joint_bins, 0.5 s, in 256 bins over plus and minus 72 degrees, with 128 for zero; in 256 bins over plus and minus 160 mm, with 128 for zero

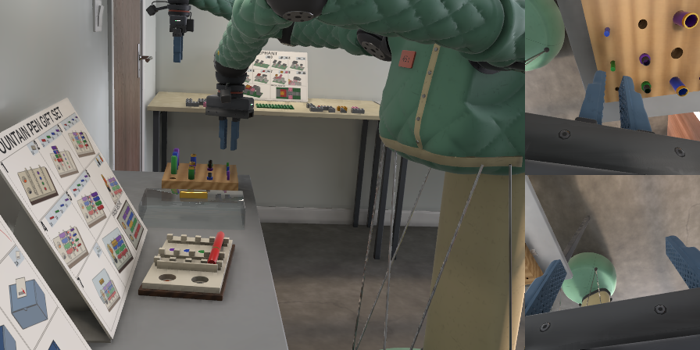R joints 127 93 -113 116 -86 103 -137, 551 -632 305, 0 0 -100, -34 -94 0, 110. L joints 99 4 -107 109 93 -72 151, 539 -232 118, 0 0 -100, 73 -68 0, 17. Torso joints 646. Camera 1089 1123 422, -42 -87 -25, -91 42 5

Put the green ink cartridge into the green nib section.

128 128 128 128 128 128 128 255 126 127 127 127 126 129 128 43 128
